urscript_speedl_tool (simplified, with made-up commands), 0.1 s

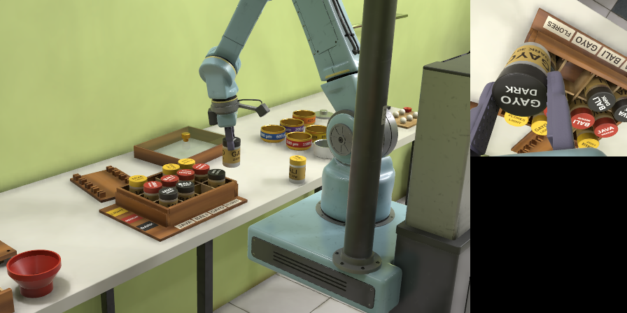R -3 534 1509, 14 99 0, -4 0 -100, 43. Base. Camera 1453, 1 35 94, 100 -1 0

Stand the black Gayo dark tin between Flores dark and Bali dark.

speedl(in_tool([-0.187, 0.108, -0.021, 0.03, -0.03, -0.28]), a=5)
rq_move(133)
set_base([0.000, 0.000, 0.00])
